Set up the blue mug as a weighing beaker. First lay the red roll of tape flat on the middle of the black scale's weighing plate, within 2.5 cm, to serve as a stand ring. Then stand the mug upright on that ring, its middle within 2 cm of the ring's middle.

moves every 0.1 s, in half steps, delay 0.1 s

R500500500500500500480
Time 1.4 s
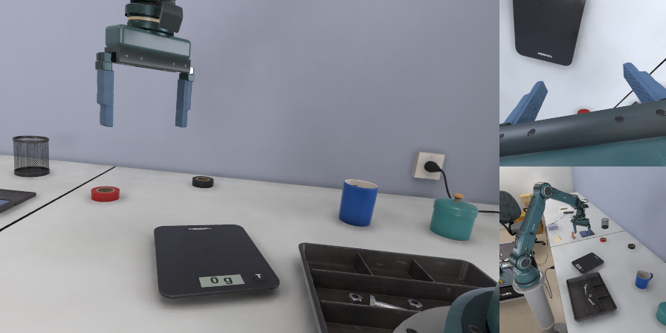C512 R464516374500600500430500428110

R493504509502500502500
R485510524504502503500
R469520546509504509500
R456528568516504512500
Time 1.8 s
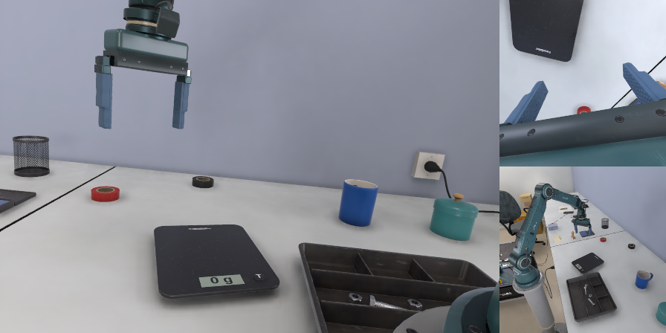C512 R461518379497600504429500429090

R446534581518506516500
R442538586518506516500
R442540588520506518500
R442542586520506518500
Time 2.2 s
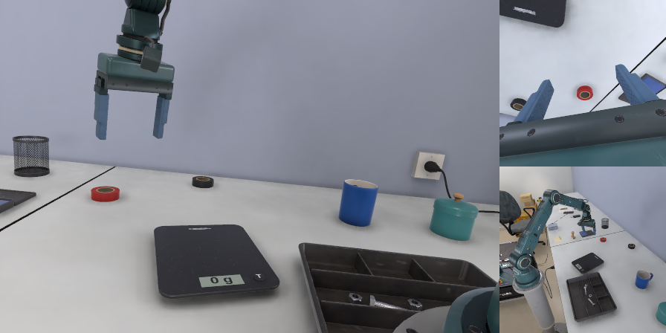C512 R449526397486598517426501433090

R442544586520506518500
R444546583520506518500
R444550583520506518500
R446554581520506518500
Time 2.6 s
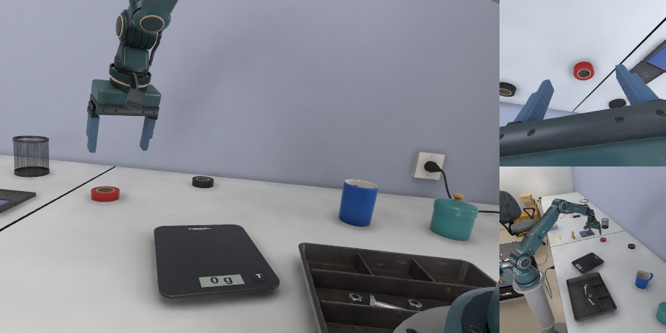C512 R437536415476592531423501436090

R447560577520506518500
R451564575520506518500
R458566566520506516500
R464570555518506516500
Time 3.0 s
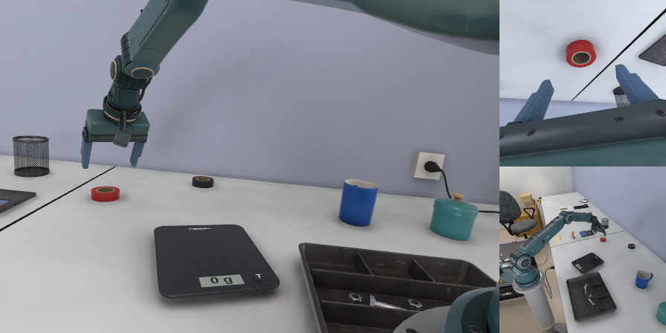C512 R427549430467583545420501440090

R471558540516504512500
R483542524511502509500
R490524513
R497510504502500504500
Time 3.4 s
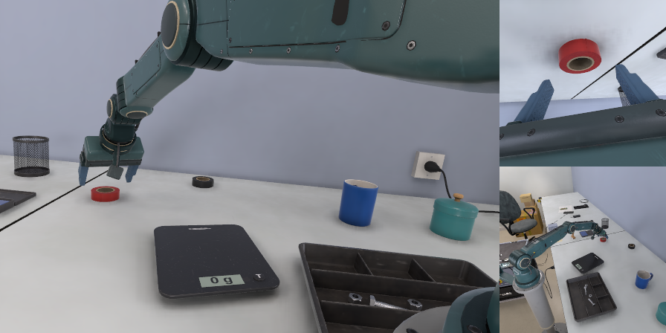C512 R423559436463577552419500442090

hold
hold
R500502500
R500514500
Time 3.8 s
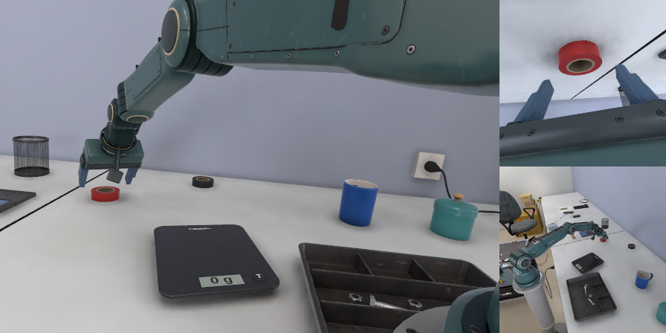C512 R423559436462577552419500442090

R500526498
R502530498
R502528498500500500460
R500516500
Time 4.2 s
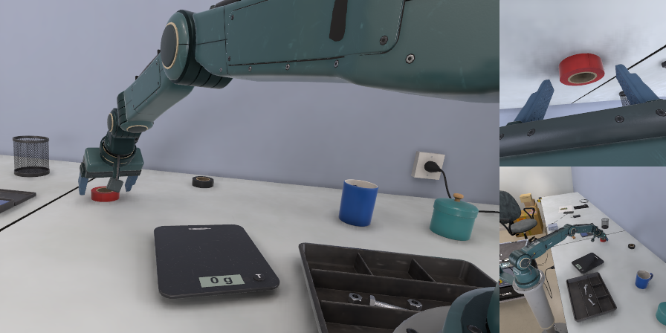C512 R423565436462577552419500441090

R500508500
hold
hold
hold
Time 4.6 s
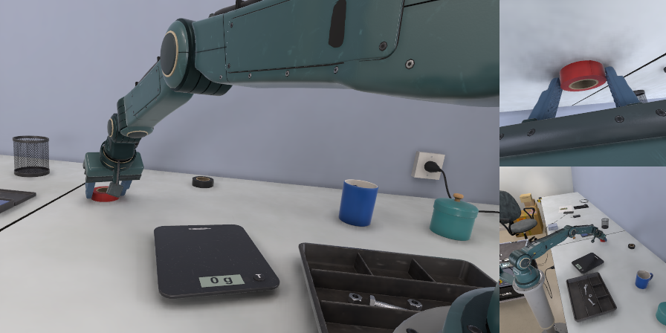C512 R423566436462577552419500441061

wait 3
R500480498
R502460498
R513450488500502500500
R526452479500504498500
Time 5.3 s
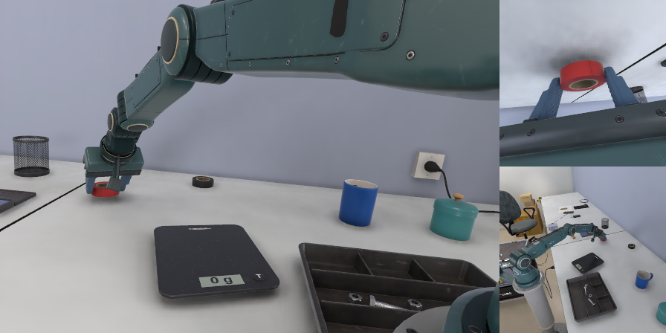C512 R423561436462576552419500442061

R533448474500504498500
R542462465500504500500
R553480455500506500500
R562490446500508500500
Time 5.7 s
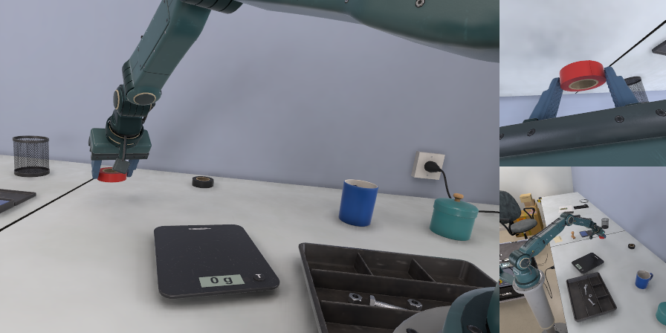C512 R431552429464576554417500444061

R571494439498508498500
R579500434498508498500
R582500429500508500500
R584502429500508500500
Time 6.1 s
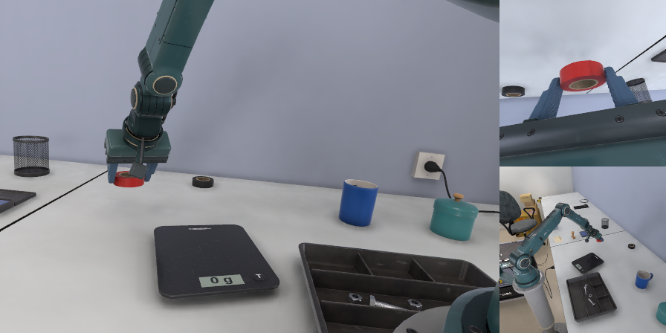C512 R444550417467577555414500449061

R586502427498510498500
R584502427498510498500
R586502427500510500500
R586502429500508500500
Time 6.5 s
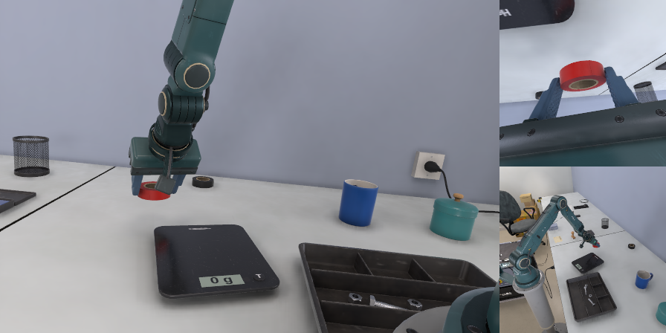C512 R462550402471577557411500454061

R584502429498508500500
R582506429498510500500
R579518434500510498500
R568528443500508498500
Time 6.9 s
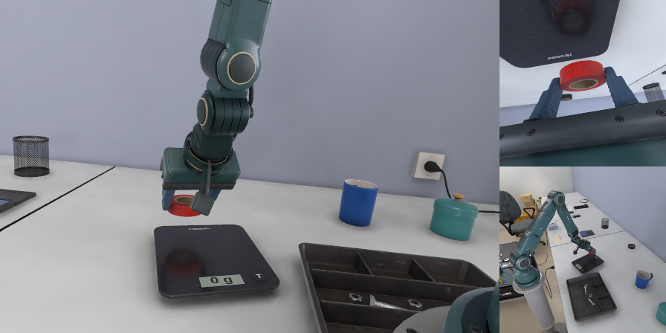C512 R483551384475577559408499461061

R542534465
R518532484500502500500
R505520495500502500500
R502508498
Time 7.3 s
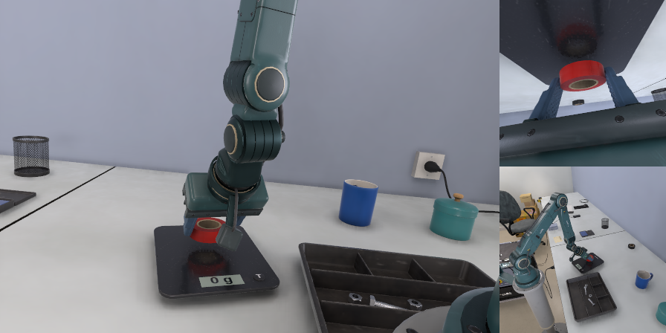C512 R491558378477577560407500464061

hold
hold
R500508500
R500516500
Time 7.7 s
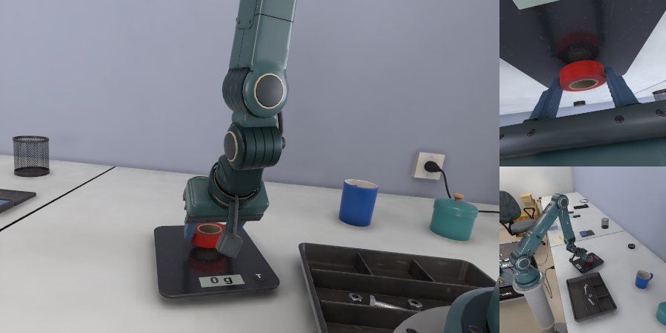C512 R491559377477577560406500465061

R500516500
R500514500500500500529
hold
hold
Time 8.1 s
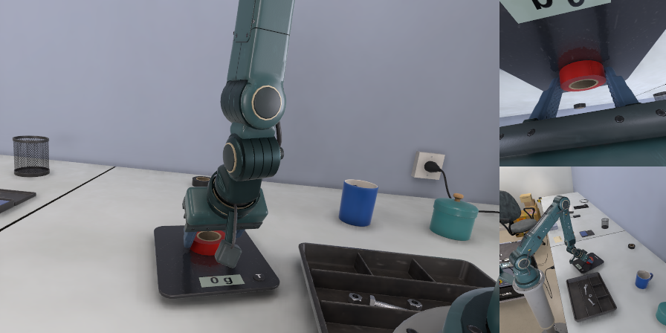C512 R491562377477577560406500465061

hold
hold
hold
hold
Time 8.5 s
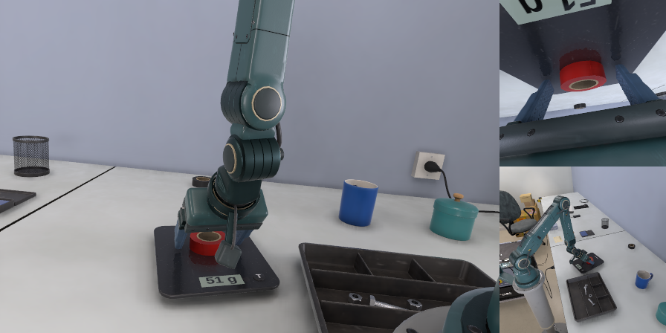C512 R491562377477577560406500465090

hold
R500484500500500500520
R500462502
R509436505494504499500
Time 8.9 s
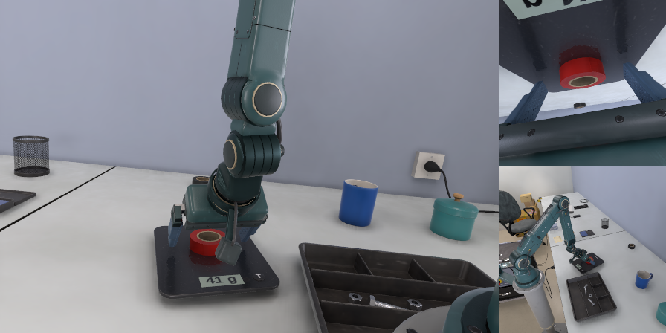C512 R491559377477577560406500465110

R520418512488506497500
R538420528485506496500
R555434542485508496500
R571458552483508496500
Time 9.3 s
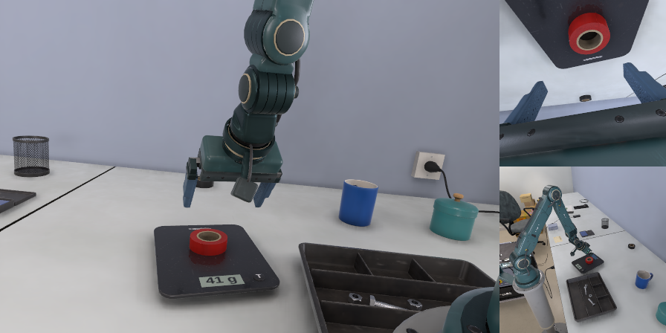C512 R498542383482583553405499470110

R580478559484508498500
R584494562484508498500
R584502562483508496500
R584504562483508496500
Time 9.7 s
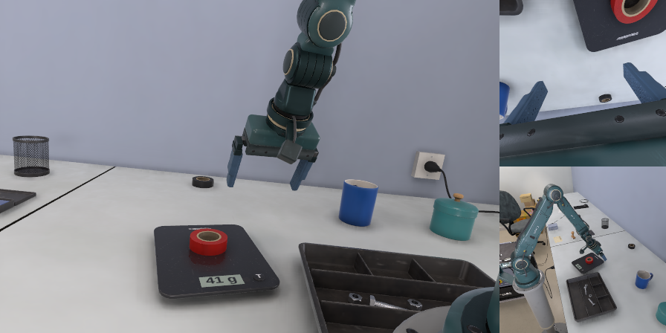C512 R516539396487589543403497475110

R584504562485508496500
R584504562485508496500
R582504560485508496500
R584504562483508496500
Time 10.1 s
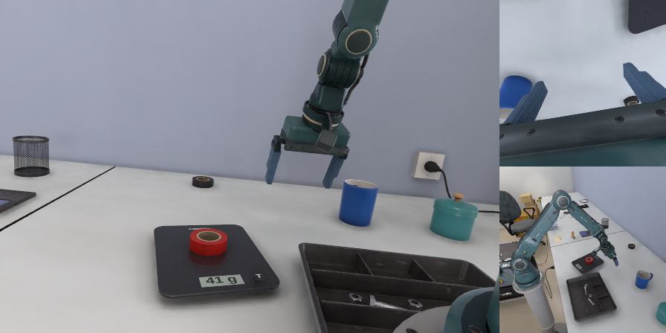C512 R534540409491594533402497481110

R584504562483508496500
R584504562485508496500
R584504562485508496500
R578502559485508496500
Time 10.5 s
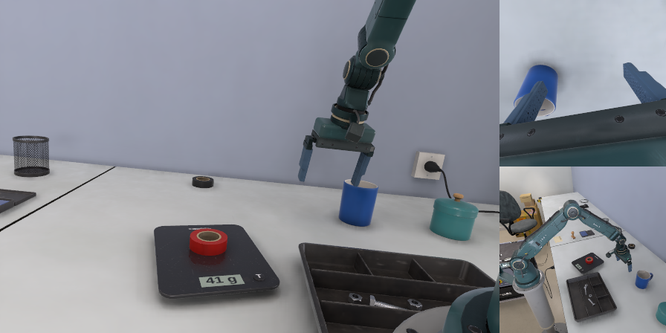C512 R550541421495597523401498486110

R575502555487508496500
R566502548490506497500
R558502545490504497500
R551502540490504497500
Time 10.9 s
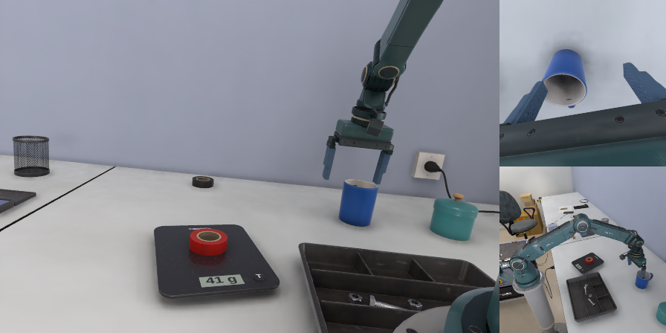C512 R567541433498599513400499492110

R540502531494504499500
R529500523496504499500
R516500512
hold
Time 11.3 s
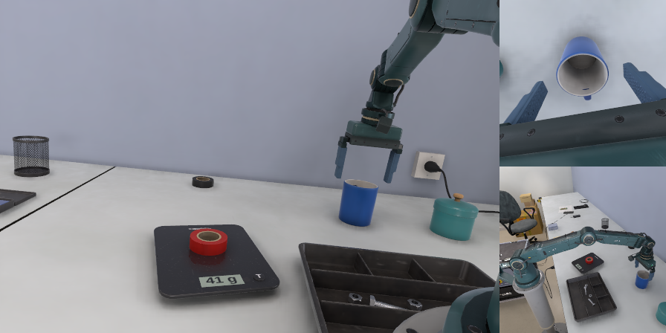C512 R573542437499600508400500494110

hold
hold
R498516502
R499536504
R499556506
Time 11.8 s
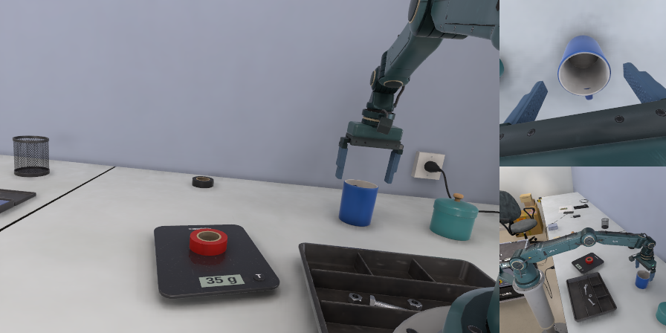C512 R573543438499600509400500494110

R501562506
R500556504
R500542504500500500460
R498526502500500500460
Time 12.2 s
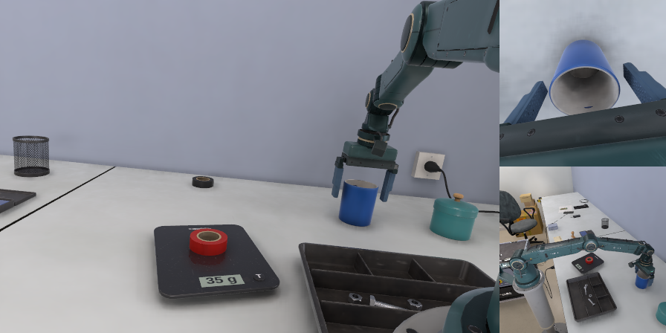C512 R573555439499600509400500494110

R498512502500500500460
hold
hold
R500498500500500500473
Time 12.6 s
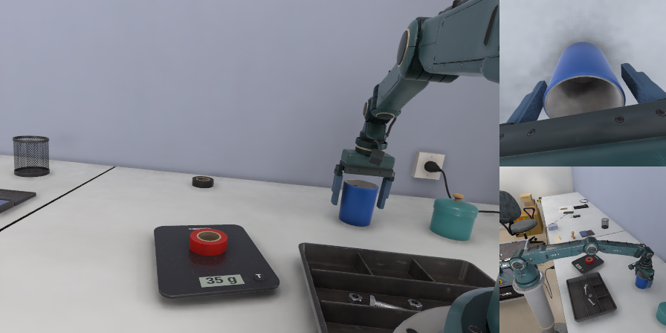C512 R573558439499600508400500494083

hold
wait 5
R500482500
R500460498
R491432493
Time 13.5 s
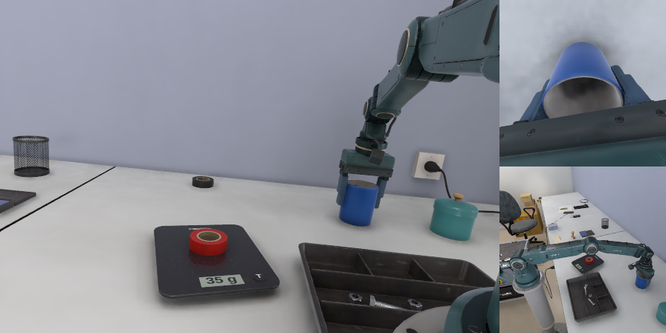C512 R573556439499600508400500494078

R478416483
R458424471
R445448458
R431468448
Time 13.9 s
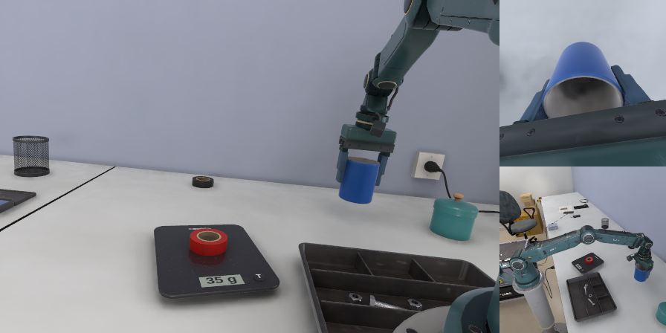C512 R568542436499600509400500494078

R424484441
R417494434500498500500
R415498434
R416498436
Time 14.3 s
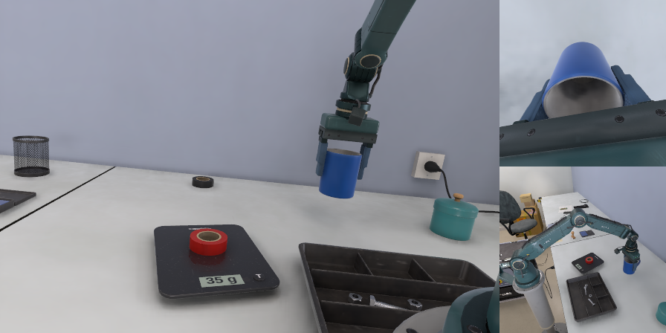C512 R550538421500600509400500493078

R416498436
R415498434
R418498436
R418498436
